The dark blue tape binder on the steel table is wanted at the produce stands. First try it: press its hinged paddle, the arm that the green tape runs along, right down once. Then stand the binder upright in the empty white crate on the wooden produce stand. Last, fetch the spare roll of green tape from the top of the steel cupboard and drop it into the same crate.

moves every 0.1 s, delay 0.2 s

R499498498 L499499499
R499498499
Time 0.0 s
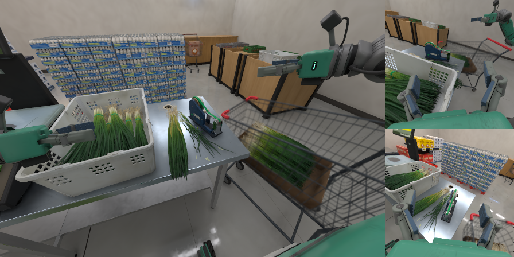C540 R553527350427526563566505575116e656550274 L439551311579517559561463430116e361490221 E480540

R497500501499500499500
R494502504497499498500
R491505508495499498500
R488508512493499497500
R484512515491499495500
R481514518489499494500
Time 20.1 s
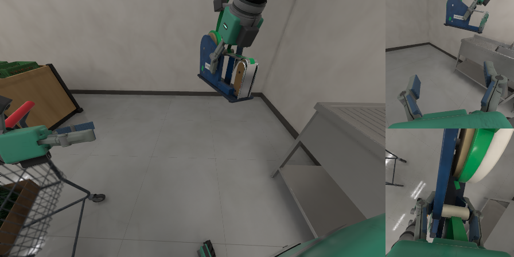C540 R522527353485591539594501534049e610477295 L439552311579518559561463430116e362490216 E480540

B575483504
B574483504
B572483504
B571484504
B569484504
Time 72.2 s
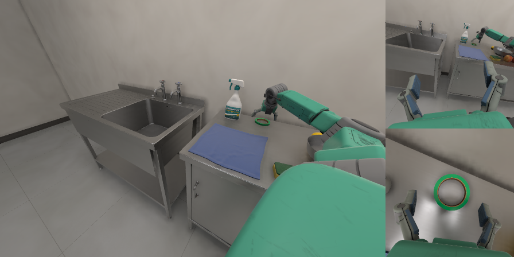C532 R617597439516588544594500466114e623558332 L410555277548518586584463461116e376493163 E455532

R502512502
R501509501
R501508501
hold
R500500498
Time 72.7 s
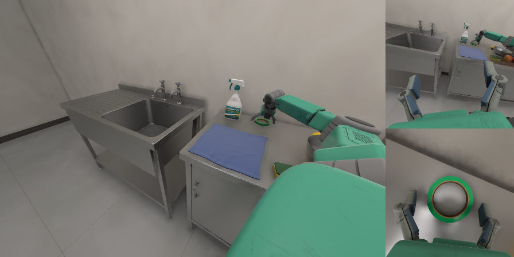C532 R618604441516588544594500466114e622557333 L410555277548518586584463461116e376493163 E455532

hold
R500498498500500500460
R500497498500500500460
R500497498500500500460
R500498498500500500460
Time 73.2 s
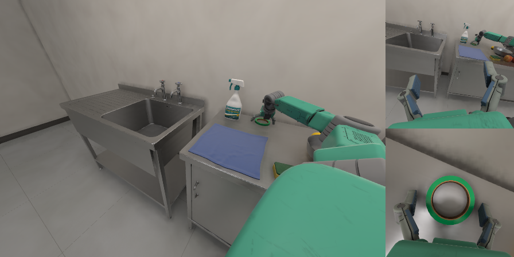C532 R618606442516588544594500466114e622557333 L410555277548518586584463461116e376493163 E455532

R500499499500500500472
hold
hold
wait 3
R498491494
R496479489
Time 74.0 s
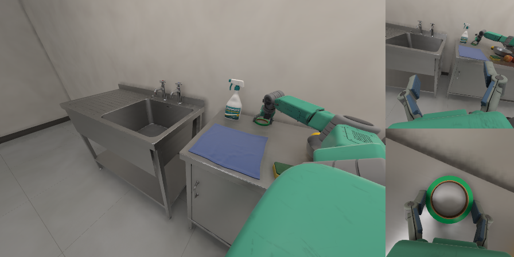C532 R618605442516588544594500466089e622557334 L410555277548517586584463461116e376493164 E455532

R494465483
R492455478
R490450475
R488449474
R483451475499498500500
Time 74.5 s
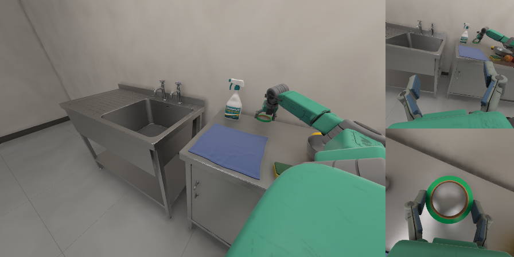C532 R615590434516588544594500466089e625561328 L410555277548518586584463461116e376493163 E455532

R476454474499497500500
R468460475499495499500
R461466475499493500500
R455474477499491500500
R451480478499490500500
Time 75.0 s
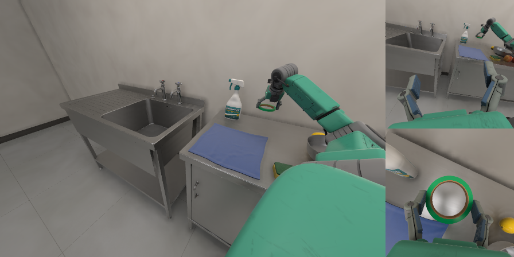C532 R604568422514588545596499471089e625560329 L409555277548517586584463461116e376493163 E455532

R448485479499490500500
R446487480499489501500
R447488480499489501500
R447488480499489500500
R446489479499489500500
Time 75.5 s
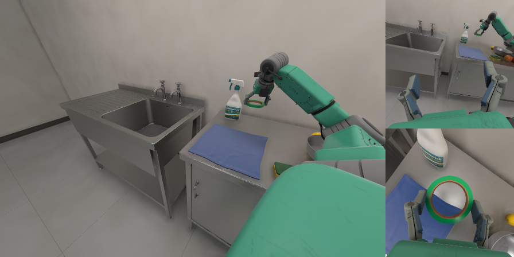C532 R578560411506589546599499488089e623555333 L410555277548518586584463461116e376493163 E455532

R446489480498489501500
R447488480498489501500
R447488480499489501500
R447488479499489500500
R447488479499489500500
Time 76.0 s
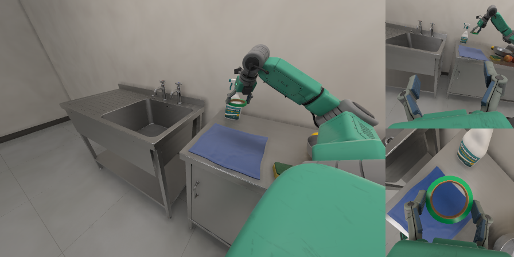C532 R553556403499590545600499505089e618546339 L410555277548518586584463461116e376493163 E455532

R446488480499488501500
R447489480499488501500
R447489479499489501500
R447489479499489501500
R447489479499489500500
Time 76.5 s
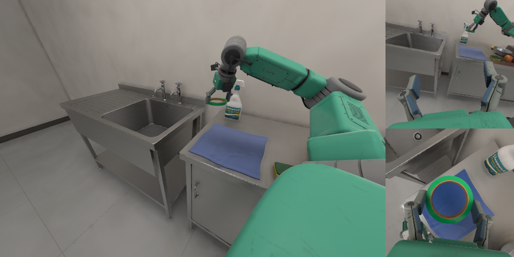C532 R523550392490590542596499527089e605527348 L410555277548518586584463461116e377493163 E455532

R448488480499489500500e464474512
R450489481500490501500
R455490482500491501500
R465491486500493501500
R476493490499494501500
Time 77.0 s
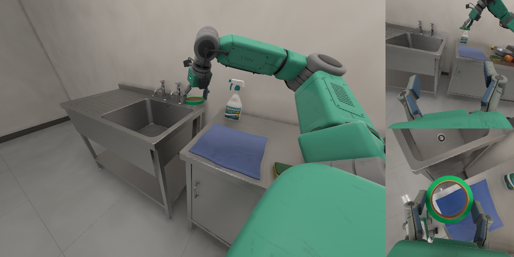C532 R499546383483591539591499542089e591516353 L410555277548517586584463461116e377493163 E455532

R488496494
hold
hold
hold
hold
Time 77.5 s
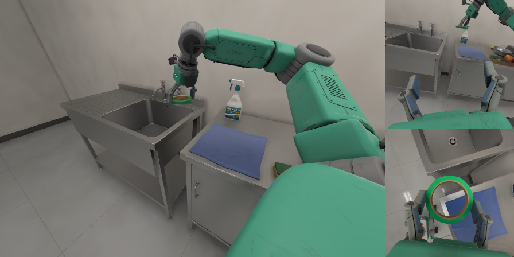C532 R488544379479591536587500549089e583511354 L410555277548517586584463461116e377493163 E455532

B503501501
B509504503
B516508505
B522512507
B528515509
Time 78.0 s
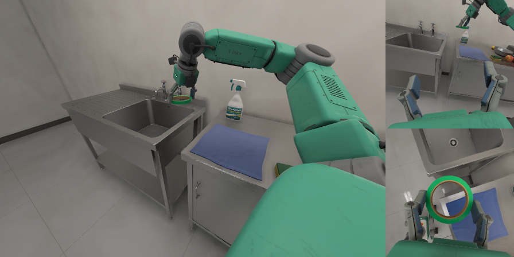C532 R488544379479591536587501550089e583511354 L410554277547518586584463461116e376493163 E455532

R498497497501500499500 B534518511
R499498497 B540521513
B545523515
B549526516
B553528517
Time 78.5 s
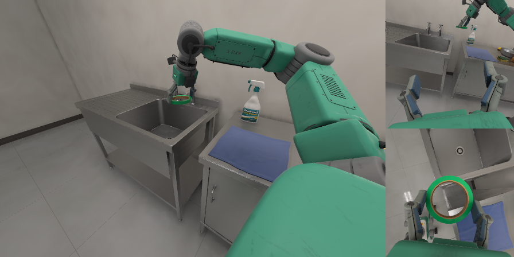C532 R488544379479591537587500550089e581510354 L409555277547517586584463461116e376494163 E455532

B557530519
B560531520
B563533521
B565535521
B565535521
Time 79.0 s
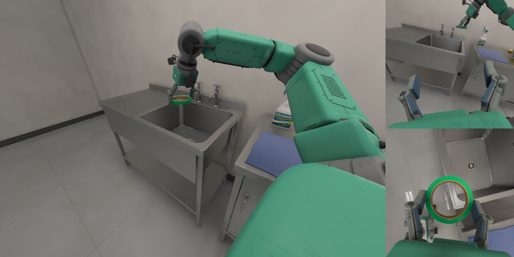C532 R488544379480591537587500549089e582511354 L410555277547518586584463461116e376493163 E455532

B566535522
B566535522
B566535522
B564534521
B562533521
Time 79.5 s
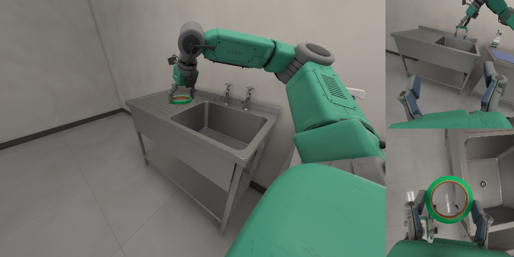C532 R488544379480591537587499549089e582511354 L410555277548518586584463461116e377493163 E455532

B559532520
B556530518
B552527517
B548525516
B543523514
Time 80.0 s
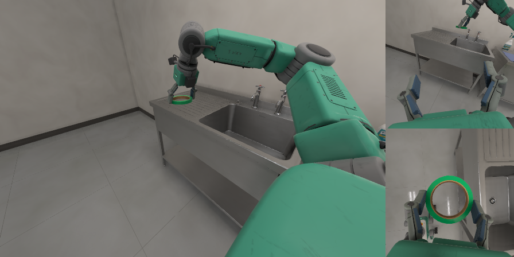C532 R489544379480591537587499549089e587511352 L410555277548517586584463461116e380493163 E455532

B538520512
B532516511
R502498499500500501500 B526513509
B520510507
B513507504
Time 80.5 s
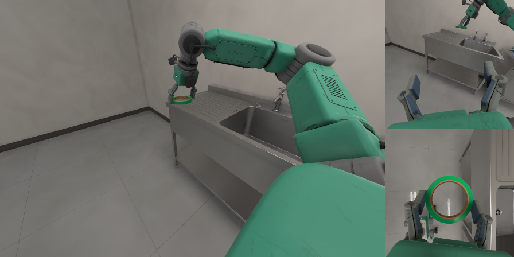C532 R489544379480591537587499549089e586511353 L410555277548517586584462461116e379493164 E455532

B507504502
B504502501
B507501502
B513502504
B521504506
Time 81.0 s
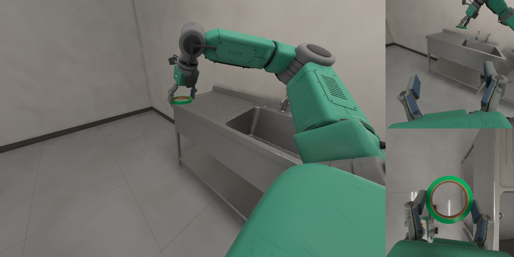C532 R489544379479591537587500549089e584511354 L410555277548517586584463461116e377493164 E455532

B528506508
B535507510
B542508512
B548509514
B553510515
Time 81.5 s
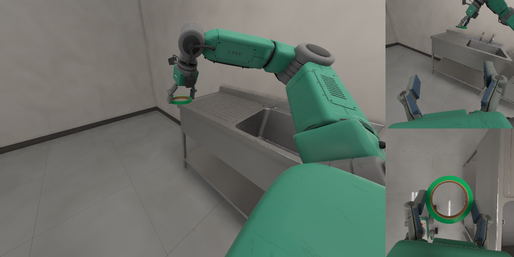C532 R488544379479591537587500549089e584511352 L410555277547518586584463461116e378493163 E455532

B558511516
B562512517
B565512519
B569513520
B571514520
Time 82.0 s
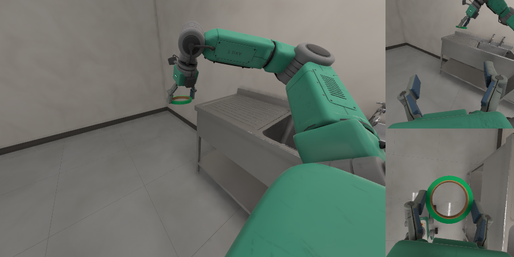C532 R488544379479591537587500549089e582511354 L410555277547518586584463461116e376493163 E455532

B573515521
B573515521
B573514521
B573514521
B572514521
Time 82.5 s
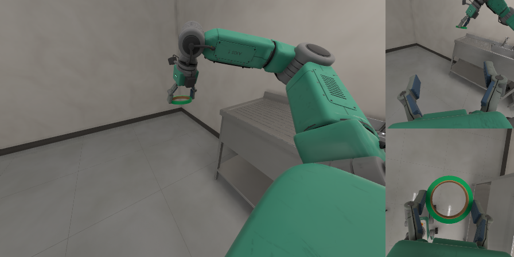C532 R488544379479591537587500549089e587511351 L410555277548518586584463461116e379493162 E455532

B570514520
B567513519
B564512518
B559512517
B555511516
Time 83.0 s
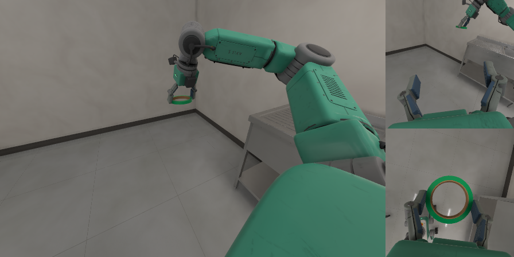C532 R489544379479591537587500549089e587511351 L410555277548518586584463461116e379493162 E455532

B550509514
B544508512
B537507511
B531506509
B524504507
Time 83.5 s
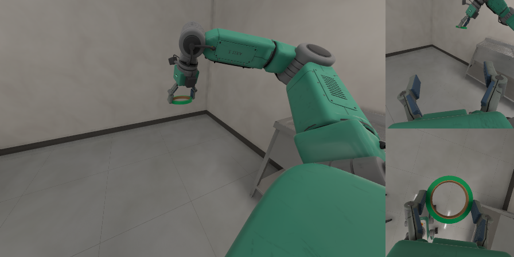C532 R489544379479591537587500549089e586511352 L410555277548518586584462461116e379493162 E455532

B517503505
B510502503
B505501501
B505499502
B511498504
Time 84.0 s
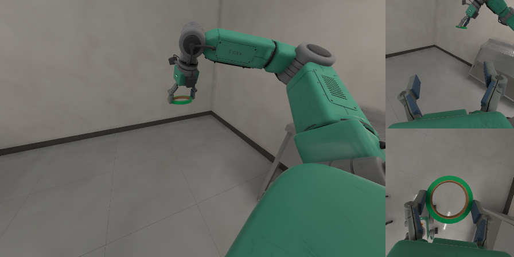C532 R489544379479591537587500549089e584511354 L410555277548517586584463461116e378493163 E455532

B519498507
B526498510
B533497513
B540496515
B546495517
